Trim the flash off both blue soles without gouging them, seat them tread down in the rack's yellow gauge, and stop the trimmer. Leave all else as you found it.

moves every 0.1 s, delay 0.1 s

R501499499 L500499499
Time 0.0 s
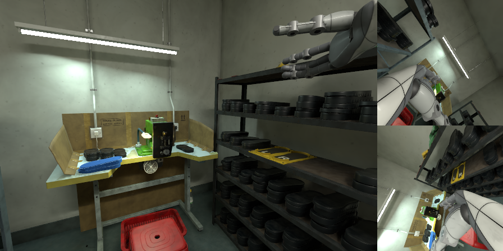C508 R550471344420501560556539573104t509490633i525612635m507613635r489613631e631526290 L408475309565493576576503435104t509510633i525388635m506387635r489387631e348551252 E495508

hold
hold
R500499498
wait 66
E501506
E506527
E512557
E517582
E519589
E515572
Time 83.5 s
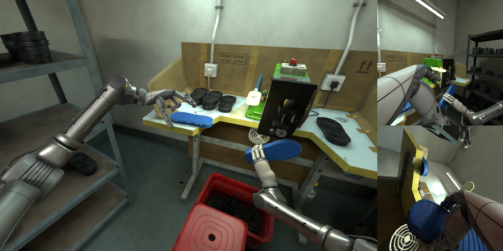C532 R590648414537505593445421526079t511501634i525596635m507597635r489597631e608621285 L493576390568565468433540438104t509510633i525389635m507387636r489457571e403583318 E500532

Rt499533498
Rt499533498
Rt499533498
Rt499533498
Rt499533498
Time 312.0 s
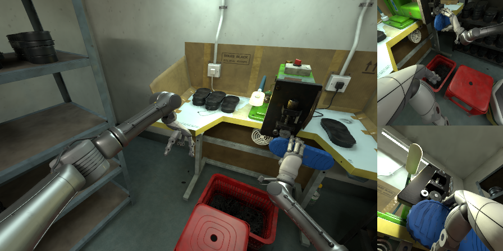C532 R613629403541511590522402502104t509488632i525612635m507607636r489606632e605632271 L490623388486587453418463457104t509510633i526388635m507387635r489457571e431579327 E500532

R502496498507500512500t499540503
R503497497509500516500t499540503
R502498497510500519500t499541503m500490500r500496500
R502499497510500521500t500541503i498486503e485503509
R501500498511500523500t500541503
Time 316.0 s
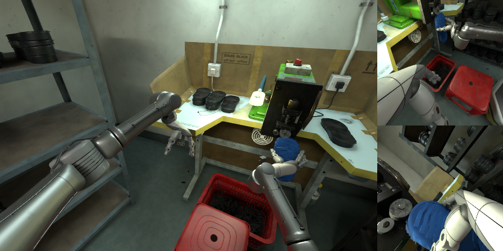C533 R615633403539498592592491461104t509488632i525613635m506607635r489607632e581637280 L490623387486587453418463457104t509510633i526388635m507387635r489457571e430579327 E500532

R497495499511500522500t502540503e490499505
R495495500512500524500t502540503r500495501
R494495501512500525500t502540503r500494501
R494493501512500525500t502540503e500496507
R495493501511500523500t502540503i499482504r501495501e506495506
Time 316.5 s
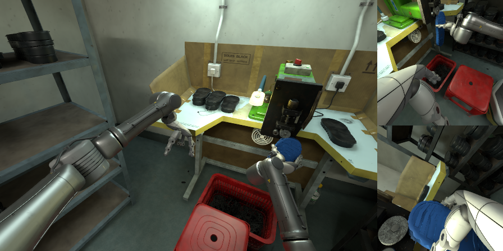C533 R614633403541496591586535463104t509489632i524613635m506607635r489607631e575638281 L489623387486587453418463457104t509510633i526388635m507387635r489457571e430579327 E500532

R499491500510500520500t502540503e504497505
R501490498508500516500t502540503
R501490497506499511500t501539503m500486500
R502495497503499506500t501538503
R504500497t501538502r500494501
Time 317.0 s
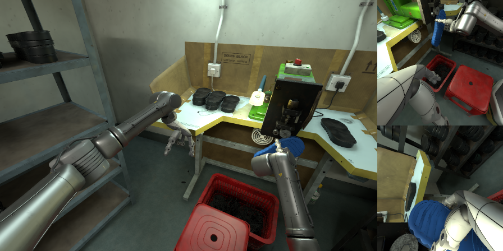C532 R613630403542495591569566472104t509490633i524613635m506609635r489608631e577637282 L490622387486587453418463457104t509510633i526388635m507387635r489457571e430579327 E500532

R506504494500500502500t501538502
R507507491501500503500t501538502
R510502488505501508500t501538502
R514494485511503515500t501537502i499482504
R518483483513504515500t501537502
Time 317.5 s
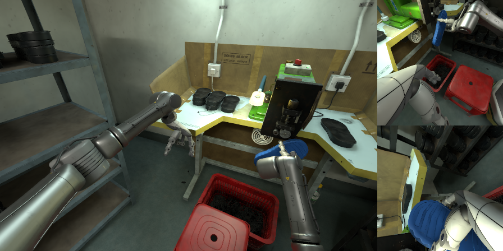C532 R617632400542495590564572474104t509490633i525613635m506609635r489608631e578639279 L490623388486587453418463457104t509510633i526388635m507387635r489457571e431579327 E500532

R521475483512505511500t501537502
R516474489508505505500t501537502
R506479497t501537502
R500487502t501537502
Rt501537502
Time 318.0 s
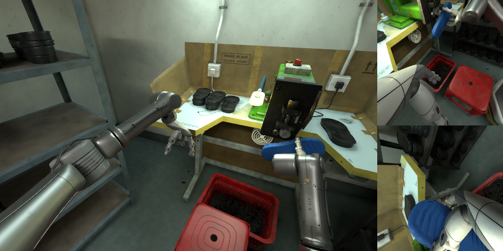C532 R625622394550488586550585483104t509490633i525613635m506609635r489608631e579639277 L490622388486587453418463457104t509510633i526388635m507387635r489457571e431579327 E500532

R499498499t501537502
Rt501537502
R499498499t501537502
Rt501537502
Rt501537502
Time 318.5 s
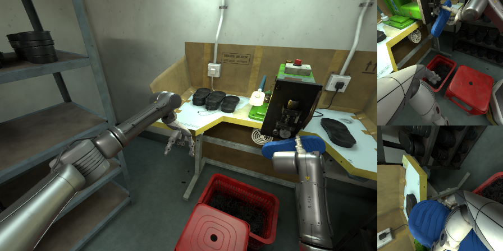C532 R625620395550488586550585483104t509490633i525613635m506609635r489608631e579639278 L490622388486587453418463457104t509510633i526388635m507387635r489457571e431579327 E500532

Rt501537502
Rt501537502
Rt501537502
Rt501537502
Rt501537502
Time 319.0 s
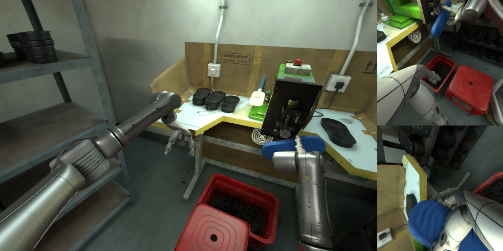C532 R625620395550488586550585483104t509490633i525613635m506609635r489608631e579639278 L490622388486587453418463457104t509510633i526388635m507387635r489457571e431579327 E500532

Rt501537502
Rt501537502
Rt501537502
Rt501537502
Rt501537502
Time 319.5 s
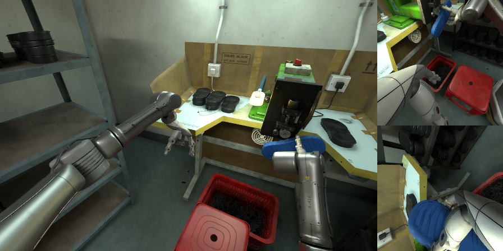C532 R625621395550488586550585483104t509490633i525613635m506609635r489608631e579639278 L490622388486587453418463457104t509510633i526388635m507387635r489457571e431579327 E500532

Rt501537502r500495501
R498496499t501537502
R495493500501500499500t501537502i499481504
R492491501t501537502
R492491502501500499500t501537502
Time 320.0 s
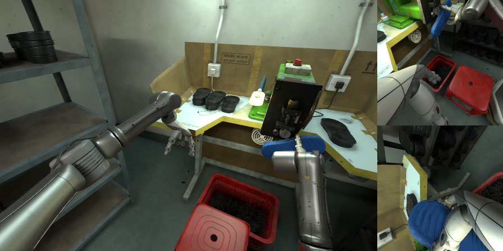C532 R624620395550487586550585483104t509490633i525612635m506609635r489609632e579639278 L490622388486587453418463457104t509510633i526388635m507387635r489457571e431579327 E500532

R497490500501500499500t501537503i499482504
R502488497500500498500t500536502
R506484494500500497500t500536503m500484501
R507482492500500498500t500536503
R506482492500500498500t500536503e510496501
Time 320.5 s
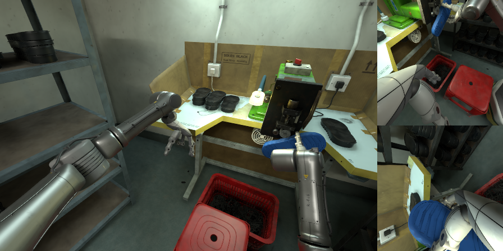C533 R624616394549486586554582482104t509491633i526613634m507610635r490610631e579638278 L490622387486587453418463457104t509510633i526388635m507387635r489457571e430579327 E500532

R506481493499501497500t501535502i497480504
R506480494498501495500t501535502
R504479495497501494500t501535502
R503479495497500494500t501535502i497481504
R503480495498500494500t501535502
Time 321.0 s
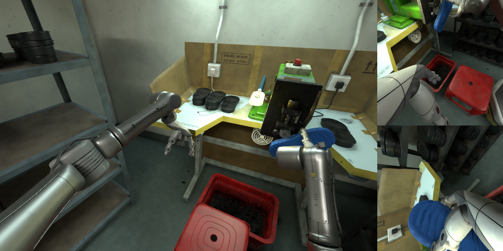C532 R628608391549486586561576477104t509491633i526612635m507610635r490610631e584637278 L489623388486587453418463457104t509510633i526388635m507387635r489457571e430579327 E500532

R503482495499500496500t501535502
R503484495500500498500t501535503
R503486495501500499500t501535503
R504487495t501535503
R504487495t502535503
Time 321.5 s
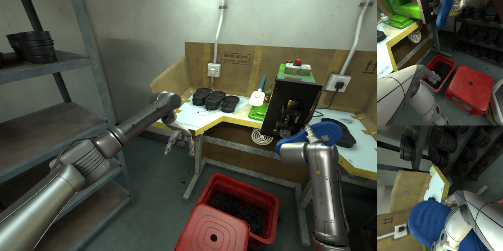C532 R630601389547486587568568474104t509491633i526612635m507610635r490610631e588636279 L489623387486587453418463457104t509510633i526388635m507387635r489457571e430579327 E500532

R505488495t502536502
R505489494503500503500t502535502
R506491494504500504500t502535503
R507494494505499506500t502535503
R508497493506499509500t502535503
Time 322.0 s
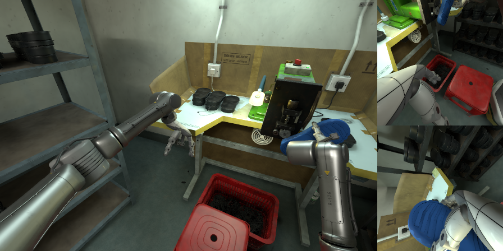C532 R633597386548485587568569475104t509491633i526612635m507610635r490610631e590635278 L489623388486587453418463457104t509510633i526388635m507387635r489457571e430579327 E500532

R509501492507499512500t502535503
R511505492509498514500t502535503
R511509493510498516500t502535503
R511512494511498518500t503535503e486507497
R510513494509499515500t503535503i496481504e471509502
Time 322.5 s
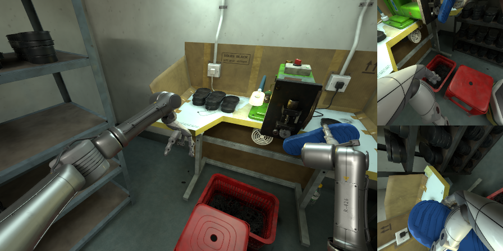C532 R639600383548485586555582484104t509491633i526612635m507609635r490610631e591636275 L489623388486587453418463457104t509510633i526388635m507387635r489457571e430579327 E500532

R510511494t503535503e464508506
R509508494503500504500t503535503r499494501e465505508
R508507494501500502500t503536503e470503509
R505506495t503536503e479501507
R502503497t503536503e489500504
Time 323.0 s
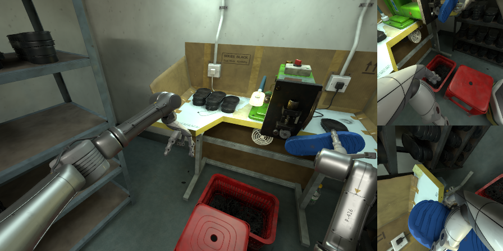C532 R645605381549484586544590492104t509490633i524612635m507609635r489609632e576640277 L490623388486587453418464457104t509510633i526388635m507387635r489457571e431579327 E500532

Rt503536503
Rt503536503i499481504
Rt503536503
Rt503536503
Rt503536503
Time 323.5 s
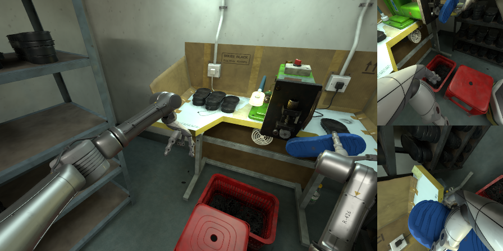C532 R645607380549484586543590491104t509490633i525612635m507609635r489609632e574640278 L490623388486587453418463457104t509510633i526388635m507387635r489457571e431579327 E500532

Rt503536503
Rt503536503
Rt503536503
Rt503536503
Rt503536503
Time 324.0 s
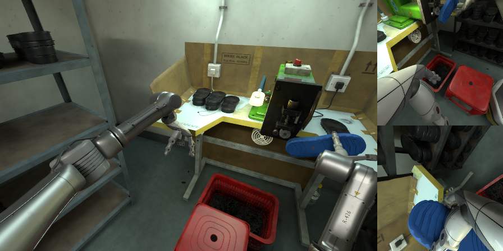C532 R645607380549484586543590491104t509490633i525612635m507609635r489609632e574640278 L490623388486587453418463457104t509510633i526388635m507387635r489457571e431579327 E500532

Rt503536503
Rt503536503
Rt503536503
Rt503536503
Rt503536503
